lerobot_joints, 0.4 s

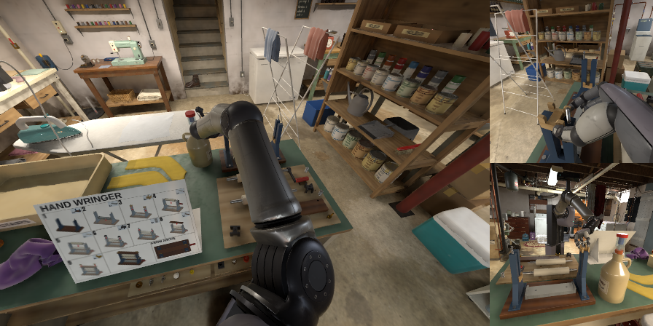R joints 126 35 1 69 84 63 2, 547 -563 240, 54 -56 -63, -72 -69 0, 16, tips 13 19 104, 12 59 105, 5 38 53, -8 36 47. Torso joints 829. Base. Head -56 46. Camera 97 -69 684, 39 -58 -72, -83 -56 0
{"j1.pos": 125.6, "j2.pos": 34.9, "j3.pos": 0.8, "j4.pos": 69.2, "j5.pos": 83.6, "j6.pos": 62.8, "j7.pos": 1.6, "grip.pos": 20, "thumb_x.pos": 12.8, "thumb_y.pos": 19.2, "thumb_z.pos": 104.4, "index_x.pos": 12.2, "index_y.pos": 58.5, "index_z.pos": 105.1, "middle_x.pos": 5.3, "middle_y.pos": 37.6, "middle_z.pos": 52.8, "ring_x.pos": -8.4, "ring_y.pos": 35.9, "ring_z.pos": 47.0, "t1.pos": 829.2, "forward.pos": 0.0, "left.pos": 0.0, "turn_left.pos": 0.0, "pan.pos": -55.8, "tilt.pos": 45.6}

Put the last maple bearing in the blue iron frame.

{"j1.pos": 118.2, "j2.pos": 34.7, "j3.pos": 2.2, "j4.pos": 66.5, "j5.pos": 82.7, "j6.pos": 60.6, "j7.pos": 5.9, "grip.pos": 2, "thumb_x.pos": 14.0, "thumb_y.pos": 33.2, "thumb_z.pos": 101.4, "index_x.pos": 15.1, "index_y.pos": 45.4, "index_z.pos": 101.9, "middle_x.pos": 5.3, "middle_y.pos": 37.6, "middle_z.pos": 52.7, "ring_x.pos": -8.3, "ring_y.pos": 36.0, "ring_z.pos": 46.9, "t1.pos": 829.1, "forward.pos": -0.1, "left.pos": -0.1, "turn_left.pos": 0.0, "pan.pos": -55.7, "tilt.pos": 45.6}
